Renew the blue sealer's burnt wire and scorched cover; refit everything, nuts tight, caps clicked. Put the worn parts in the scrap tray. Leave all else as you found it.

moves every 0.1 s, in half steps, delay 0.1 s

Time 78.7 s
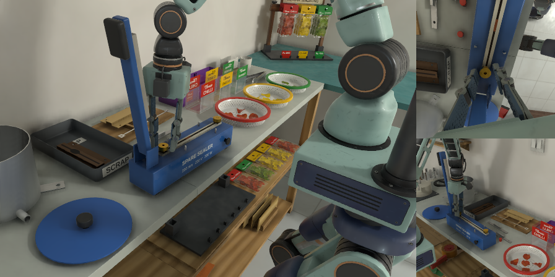C529 R480604430497600495599502484034e542471442

R500500500497606495500
R500500500497606495500
R500500500497606495500
R500500500497606495500
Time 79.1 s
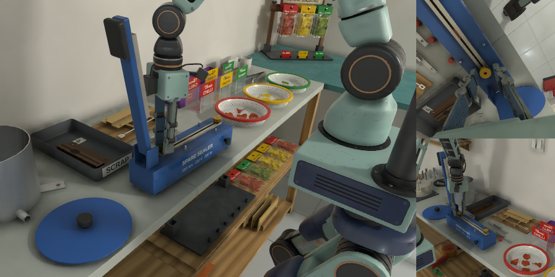C529 R480604430497600495556498417034e541469435

R500500500497606495500
R500500500497606495500
R500500500497606495500
R500500500497606495500
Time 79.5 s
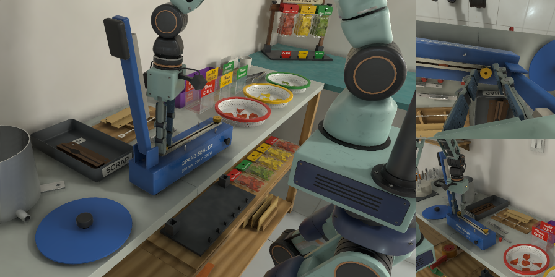C529 R480604430497600495469494405034e540469429

R500500500497602495500
R500500500498586497500
R500500500499554498485
R500500500500492500500
